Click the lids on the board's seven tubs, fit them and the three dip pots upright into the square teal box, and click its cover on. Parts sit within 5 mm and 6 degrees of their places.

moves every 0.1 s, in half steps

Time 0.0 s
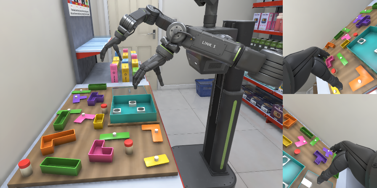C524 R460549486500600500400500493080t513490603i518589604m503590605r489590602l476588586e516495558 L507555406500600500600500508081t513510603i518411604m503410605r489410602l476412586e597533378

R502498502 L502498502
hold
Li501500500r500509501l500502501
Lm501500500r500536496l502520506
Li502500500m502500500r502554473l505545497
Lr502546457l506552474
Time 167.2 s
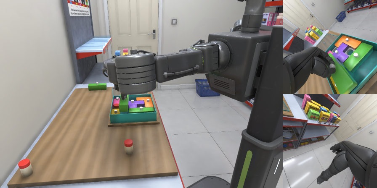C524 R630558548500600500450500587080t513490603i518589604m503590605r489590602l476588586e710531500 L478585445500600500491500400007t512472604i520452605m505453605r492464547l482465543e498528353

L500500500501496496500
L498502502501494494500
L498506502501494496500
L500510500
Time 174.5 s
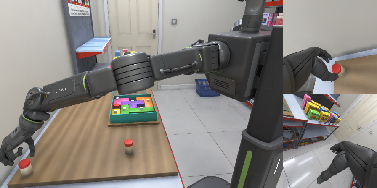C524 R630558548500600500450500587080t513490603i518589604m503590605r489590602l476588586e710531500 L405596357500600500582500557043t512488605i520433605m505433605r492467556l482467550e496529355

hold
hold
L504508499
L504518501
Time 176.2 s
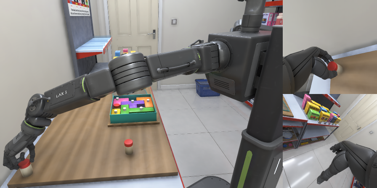C524 R630558548500600500450500587080t513490603i518589604m503590605r489590602l476588586e710531500 L405602358500600500583500556027t512481605i520442605m505441606r492467556l482467550e494530357

Lt500494499i499501500m500502499
Lt501488497i499503499m500504498r500500498l500500498
Lt502484496i499504498m500506497
Lt501488497m500505498r500500497l501500498
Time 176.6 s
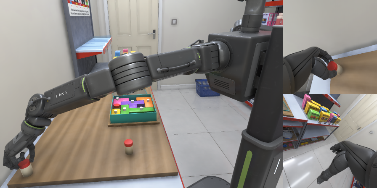C524 R630558548500600500450500587080t513490603i518589604m503590605r489590602l476588586e710531500 L406602358500600500583500556025t513480604i520442605m505441605r492467554l482467549e494530357

L502496500m500506499l501500498
L502486500i499506499m500507499r500500498
L502470500m500507498r500500498l500500498
L502442500
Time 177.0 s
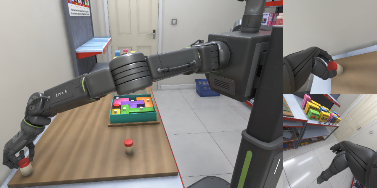C524 R630558548500600500450500587080t513490603i518589604m503590605r489590602l476588586e710531500 L406601358501600500583500556025t513479604i520442605m505442606r492467552l483467547e495530357

L504418501t501488498r500500498l500500498
L512408512500506500500t501487497r500500498
L524414528502512500500t501485497i499506499m500507498r500500498l500499498e531486468
L542438551502522500500t501484495i499507498m500508497r500499498e536490463
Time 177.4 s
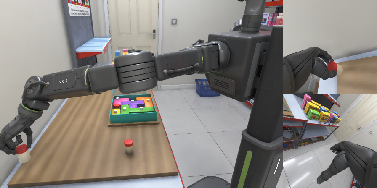C524 R630558548500600500450500587080t513490603i518589604m503590605r489590602l476588586e710530500 L407586360501600500584500554025t513480605i520442605m505442605r492467550l482467545e498527353

L559462574500532500500t501484496
L572482592500542500500l500499499
L583492605500546500500m499508497r500499499
L588496610502548500500
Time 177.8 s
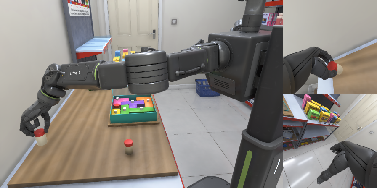C524 R630558548500600500450500587080t513490603i518589604m503590605r489590602l476588586e710530500 L417582374500600499594501535025t513480604i520443605m505442605r492466548l482465543e505525346

L588498612502550500500
L588500612502550498500e521496484
L588500612502550498500r499499499e514502489
L588502614502550498500e507502495
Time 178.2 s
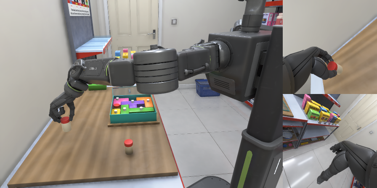C524 R630558548500600500450500587080t513490603i518589604m503590605r489590602l476588586e710530500 L431581392499600499600501508025t513480604i520443605m505442605r492465547l482465543e509524343

L588500612502550498500e500504500
L588500612502550498500
L588500612502548498500
L583502605502546498500
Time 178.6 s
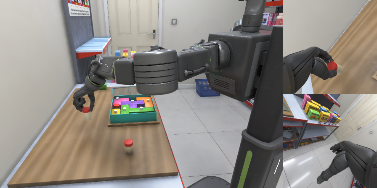C524 R630558548500600500450500587080t513490603i518589604m503590605r489590602l476588586e710530500 L446581411499600499598500480025t513480604i520443605m505442605r491464547l482465543e509524344

L575502594502542498500
L558502572502532498500
L542500551502524498500
L524500528
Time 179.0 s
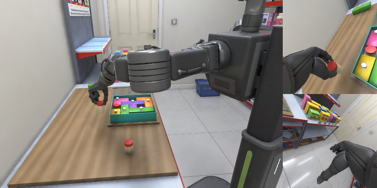C524 R630558548500600500450500587080t513490603i518589604m503590605r489590602l476588586e710530500 L456582425500600499592500460025t513480604i520443605m505442605r491464547l482465543e505524346

hold
hold
hold
hold
B501499501
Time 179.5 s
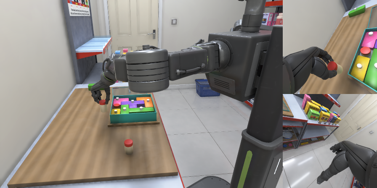C524 R630558548500600500450500587080t513490603i518589604m503590605r489590602l476588586e710530500 L457582427501600500591499458025t513480604i520443605m505442605r491464547l482465543e505524347

B504494504
B510488508
L505498503 B515481513
B520475517
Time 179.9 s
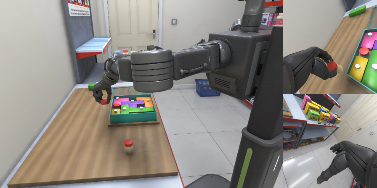C524 R629558553500600500448500586080t513490603i518589604m503590605r489590602l476588586e711530508 L459582428501600500592499460025t513480604i520443605m505442605r491464547l482465543e509524350

B524470521
B528465525
B532460528
B536456531
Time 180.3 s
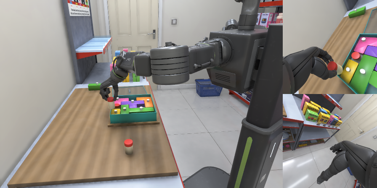C524 R626558573500600500442500582080t513490603i518589604m503590605r489590602l476588586e710530533 L466582435501600500594499467025t513480604i520443605m505442605r491464547l482465543e521524361

B539453533
B542450535
B544447537
B544446538
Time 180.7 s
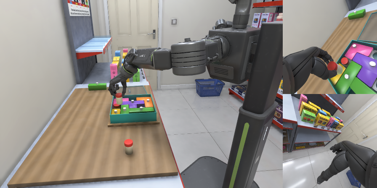C524 R618558601500600500434500575080t513490603i518589604m503590605r489590602l476588586e707530570 L474582447501600500597499477025t513480604i520443605m505442605r491464547l482465543e536524378

B545446538
B545446538
B544447537
B543449536
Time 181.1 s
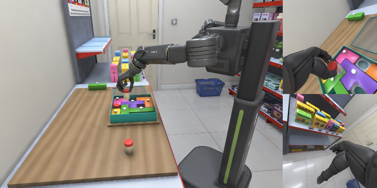C524 R607558630500600500426500567080t513490603i518589604m503590605r489590602l476588586e698530609 L481582460501600500599499488025t513480604i520443605m505442605r491464547l482465543e551524399

B541451535
B538453533
Lt500485496r500499500 B535457530
B531462527
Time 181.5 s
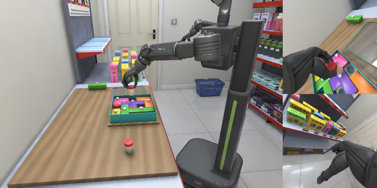C524 R595559654500600500419500559080t513490603i518589604m503590605r489590602l476588586e687530642 L486582472501600500600499498025t513480604i520443605m505442605r491464547l482465543e562524418

B527467523
B523471520
B518477516
B513483512
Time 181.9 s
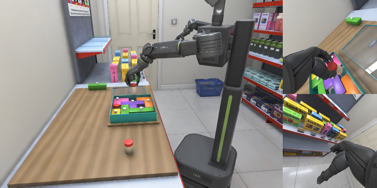C524 R585559668500600500416500554080t513490603i518589604m503590605r489590602l476588586e679530662 L489582480501600500600499505025t512479604i520443605m505442605r491464547l482465543e568524431

B508490507
B504496503
hold
hold
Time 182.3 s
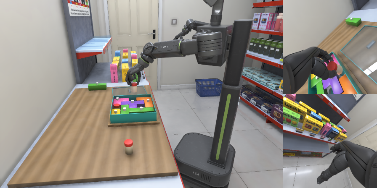C524 R583558670500600500415500553080t513490603i518589604m503590605r489590602l476588586e677530666 L489582481501600500600499506025t512479604i520443605m505442605r491464547l482465543e569524434

hold
hold
hold
L502498500
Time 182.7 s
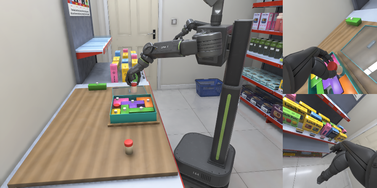C524 R583558670500600500415500553080t513490603i518589604m503590605r489590602l476588586e677530666 L489582481501600500600499506025t512479604i520443605m505442605r491464547l482465543e569524433

hold
hold
hold
hold
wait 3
